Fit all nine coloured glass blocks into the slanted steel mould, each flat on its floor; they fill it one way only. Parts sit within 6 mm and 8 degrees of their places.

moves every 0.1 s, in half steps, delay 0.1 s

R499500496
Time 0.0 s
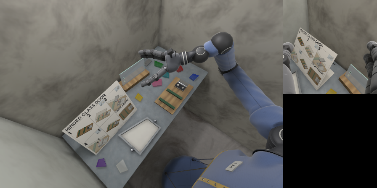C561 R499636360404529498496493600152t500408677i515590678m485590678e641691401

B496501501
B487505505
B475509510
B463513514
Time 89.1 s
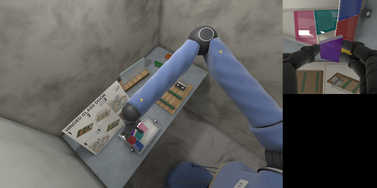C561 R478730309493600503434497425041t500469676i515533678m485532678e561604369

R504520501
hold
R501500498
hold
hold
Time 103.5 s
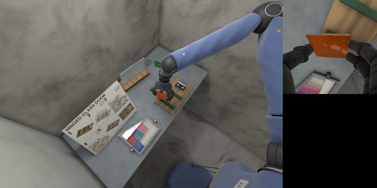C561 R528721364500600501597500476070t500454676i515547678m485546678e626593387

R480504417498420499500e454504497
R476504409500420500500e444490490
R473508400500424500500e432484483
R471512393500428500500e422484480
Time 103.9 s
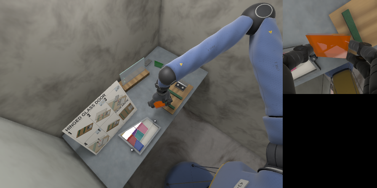C561 R524721347500600501594499535070t500454676i515547678m485546678e615593386

R469516386500440500500e413488477
R468520382498452499500e404496472
R471526391497470501500e408504471
R478532410499486502500
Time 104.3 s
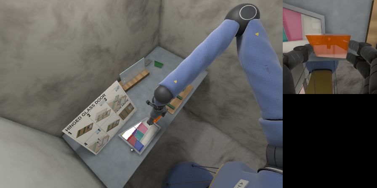C561 R517725323501600501568499573070t500454676i515547678m485546678e595591380

R484534440499494502500
R491532465
R498518487
R502506494
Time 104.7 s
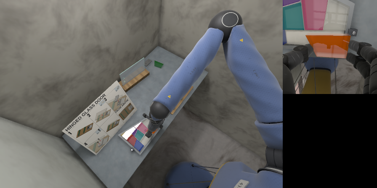C561 R514732310500600501562499578070t500454676i515547678m485546678e581594376

hold
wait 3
R499500497
hold
R501500498
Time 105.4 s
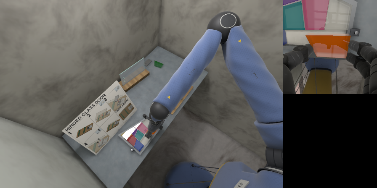C561 R514733309500600501563500578070t500454676i515547678m485546678e581595376

R501500498
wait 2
R500502500
R499506502
R499510502
R498510499
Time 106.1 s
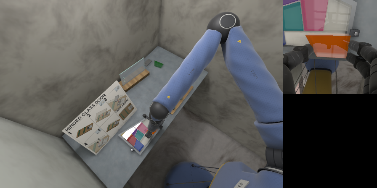C561 R514734310500600501563500578070t500454676i515547678m485546678e581595376

R499510497
R499510497
R499510497
R498510499500502500500
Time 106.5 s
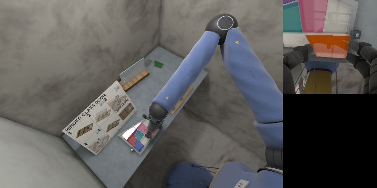C561 R513737310500600501563500578070t500454676i515547678m485546678e580598377

R499510497504502499500
R499510496510500497500
R498510493514500496500
R498510493514500496500
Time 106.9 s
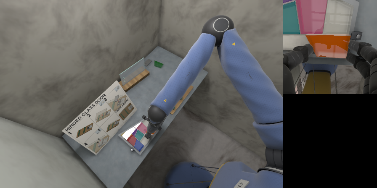C561 R513739310501600505563495577070t500454676i515547678m485546678e576598375

R500508494510500497500
hold
hold
hold
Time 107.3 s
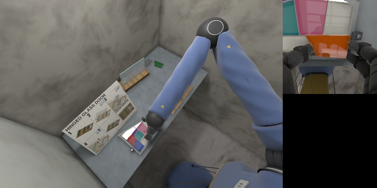C561 R513740310503599510563490577070t500454676i515547678m485546678e569597371

R501502498t500513498i500489499m500490499
Rt500504500i500497500m500497500
Rt500499500i500501500m500501500
Rt500498500i500502500m500502500
Rt500497500i500503500m500503500
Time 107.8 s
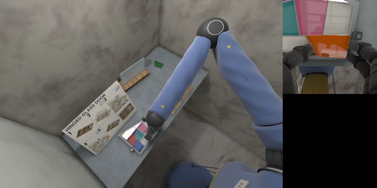C561 R513740310503599510563490577073t500452677i515548678m485547678e569597371

Rt500497500i500504500m500504500
Rt500497500i500503500m500503500
Ri500501500m500501500
hold
Rt500499500
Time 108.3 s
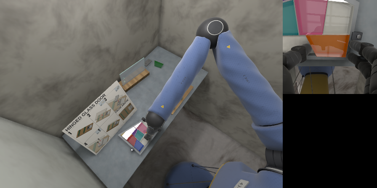C561 R513740310503599510563490577081t500448677i515552678m485551678e569597371

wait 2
R501476498e507476492
R500448500
R504420520501502503500
R509408549503504505500t500496500i500504500m500504500
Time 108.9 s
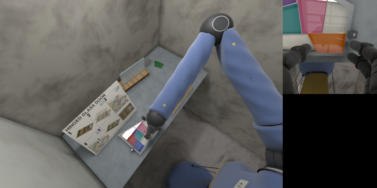C561 R513733310502599511563490577081t500448677i515552678m485551678e571592370

R515414581506510513500t500492500i500508500m500508500e609448522
R518432603513516519500i500507500e621464530
R520448615515524524500e624484533
R519458618516532529500e623496531
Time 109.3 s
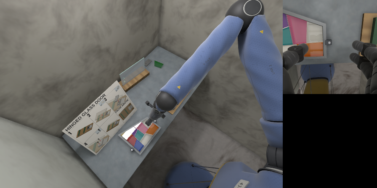C561 R516716329492598516571494570095t500441677i515558678m485558678e593582375

R520466621517538531500e615508528
R520474623515542530500e606516525
R519480625511544525500
R518486627506544521500
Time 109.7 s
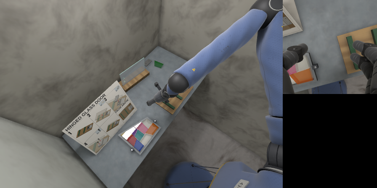C561 R519708356478593529588506548096t500440677i515559678m485559678e619584382

R518494628501544517500e578536520
R517500630496542513500e566536516
R515506632494542513500e552538514
R515512632492544512500e544538513
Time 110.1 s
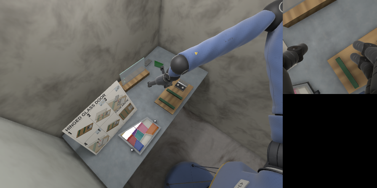C561 R522707384478591534597517518096t500440677i515559678m485559678e636591386

R516516632487544508500e530536512
R515518630482542504500e511532510
R513522629477542499500e488528511
R513526629472544495500e465526511
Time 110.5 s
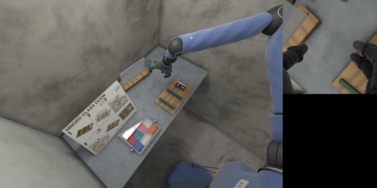C561 R525711413484595528596521484096t500440677i515559678m485559678e643598389

R512528627471540492500e444526510
R513534625473536491500e427528509
R514540621476528490500e411534508
R513546612480520491500e401538505
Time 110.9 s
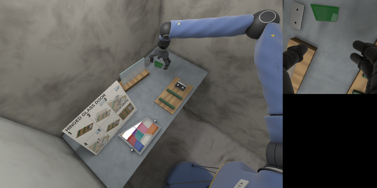C561 R528718440496599509588508454096t500440677i515559678m485559678e631604391

R510556594487514494500
R509562575493508496500
R507556547
R503546522501500498500
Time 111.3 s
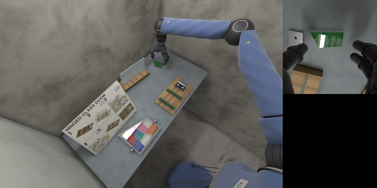C561 R530730459501600498584498445096t500440677i515559678m485559678e612613391

R502528507
hold
hold
R499498496
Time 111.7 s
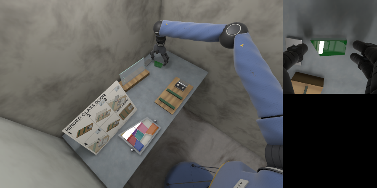C561 R531735461502600499584498445096t500440677i515559678m485559678e608618392

hold
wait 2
R499498496
hold
hold
